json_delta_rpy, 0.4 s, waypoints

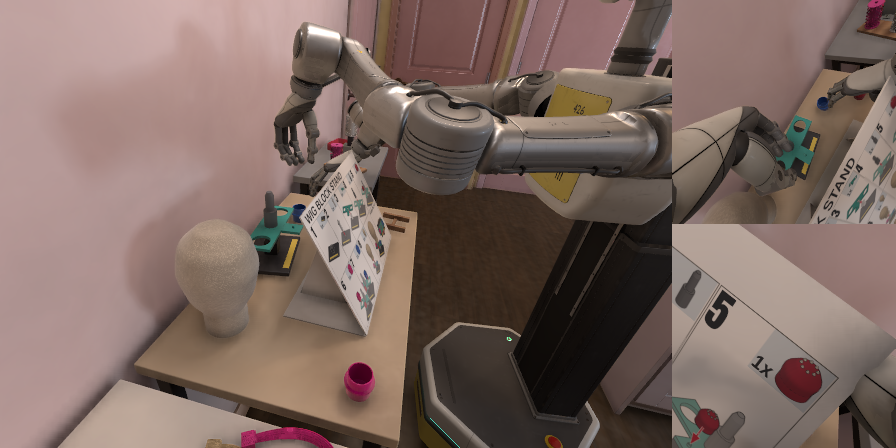R 639 -143 120, 0 9 -100, 100 2 0, 104, tips 8 -19 128, 25 122 129, 6 122 130, -11 123 126. L 699 57 304, -24 16 -96, -80 53 29, 27, tips 15 -31 134, 25 -73 135, 6 -75 135, -11 -74 131. Base. Camera 556 786 558, 7 -86 -50, -99 -11 5

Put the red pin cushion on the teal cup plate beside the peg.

{"right": {"position": {"x": 0.0, "y": -0.1, "z": 0.1}, "rotation": {"roll": 0.4, "pitch": 0.1, "yaw": 0.8}, "thumb": {"thumb_x": -0.2, "thumb_y": 0.2, "thumb_z": 0.0}, "middle": {"middle_x": 0.9, "middle_y": 0.0, "middle_z": -0.1}, "ring": {"ring_x": 0.1, "ring_y": -0.9, "ring_z": 0.7}}, "left": {"position": {"x": -46.0, "y": 5.6, "z": -1.7}, "rotation": {"roll": 5.2, "pitch": 8.0, "yaw": 24.0}, "grip": 0.29, "thumb": {"thumb_x": -0.5, "thumb_y": 4.0, "thumb_z": 0.3}, "index": {"index_x": 0.3, "index_y": -0.2, "index_z": 0.0}, "middle": {"middle_x": 0.0, "middle_y": 0.6, "middle_z": 0.7}, "ring": {"ring_x": 0.0, "ring_y": 0.2, "ring_z": 0.0}}, "base": {"forward": 0.0, "left": 0.1, "turn_left": 0.0}}
